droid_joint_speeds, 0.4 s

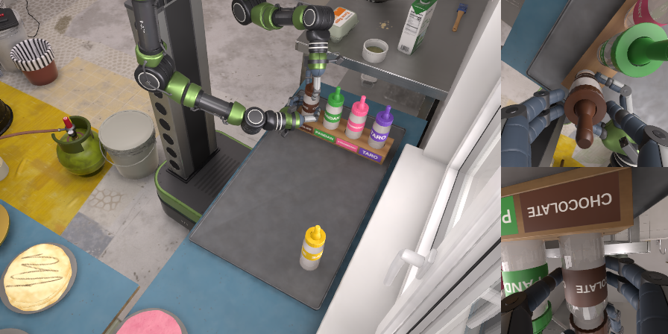R joints -21 -12 85 107 -24 149, 431 87 98, 10 97 -21, -100 10 0, 48, tips 0 -33 145, 12 32 146, -12 32 146. L joints -14 -7 123 23 -84 147, 430 93 171, -2 1 -100, 62 -78 -2, 53, tips 0 36 145, 12 -34 146, -12 -34 146. Torso joints 694. Base. Camera 892 -894 1137, -36 49 -79, 81 59 -1

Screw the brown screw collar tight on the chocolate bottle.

[0.00, 0.00, 0.00, 0.00, 0.00, 0.00, 0.73, 0.000, 0.000, 0.000, 0.000, 0.000, 0.000, 0.000, 0.000, 0.000, -0.07, -0.02, 0.01, -0.25, 0.08, 0.35, 0.57, 0.000, 0.000, 0.000, 0.000, -0.003, 0.000, 0.000, 0.000, 0.000, 0.000, 0.000, 0.000, 0.000]
